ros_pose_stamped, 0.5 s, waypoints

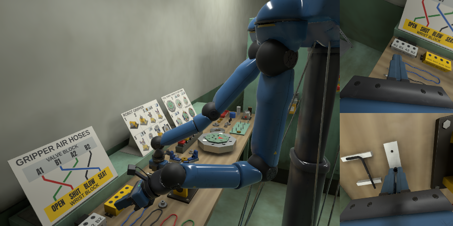R 561 -66 826, 1 0 -100, -97 22 -1, 9. L 539 405 1039, 82 5 -57, 5 -100 0, 0. Base. Camera 202 970 1542, 26 -92 -29, -97 -26 -3
right_pose: {position: {x: 0.5610, y: -0.0657, z: 0.8259}, orientation: {x: -0.623, y: 0.782, z: -0.001, w: 0.003}}
right_gripper: {position: 0.0089}
left_pose: {position: {x: 0.5392, y: 0.4050, z: 1.0392}, orientation: {x: -0.887, y: -0.023, z: -0.462, w: 0.014}}
left_gripper: {position: 0.0000}
base: {forward: 0.0000, left: 0.0000, turn_left: 0.000}

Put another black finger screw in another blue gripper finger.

right_pose: {position: {x: 0.5610, y: -0.0657, z: 0.8479}, orientation: {x: -0.623, y: 0.782, z: -0.001, w: 0.003}}
right_gripper: {position: 0.0000}
left_pose: {position: {x: 0.5392, y: 0.4050, z: 1.0393}, orientation: {x: -0.887, y: -0.023, z: -0.462, w: 0.014}}
base: {forward: -0.0002, left: -0.0001, turn_left: 0.000}
